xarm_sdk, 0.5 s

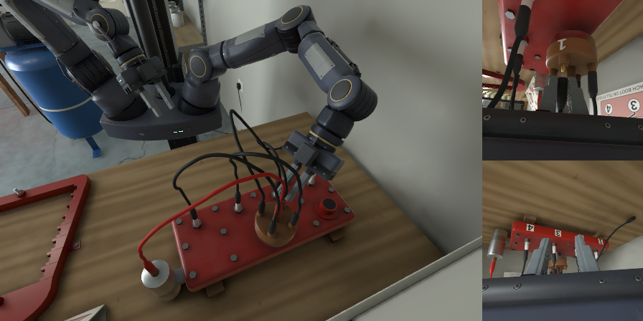R 330 77 228, 40 41 -82, -71 71 0, 34. L 615 355 196, 38 -54 -75, 82 57 0, 13. Base. Camera 884 230 628, -65 7 -76, 11 99 -1
right.set_servo_cartesian([329.5, 76.7, 228.4, 179.8, 34.9, -135.2])
right.set_gripper_position(262)
left.set_servo_cartesian([614.5, 354.7, 195.6, -179.9, 41.5, 124.8])
left.set_gripper_position(104)
base.move(0.0, 0.0, 0.0)

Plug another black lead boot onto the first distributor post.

right.set_servo_cartesian([329.3, 76.6, 228.4, 179.8, 34.9, -135.2])
left.set_servo_cartesian([614.7, 355.3, 187.7, -180.2, 40.4, 124.6])
left.set_gripper_position(4)
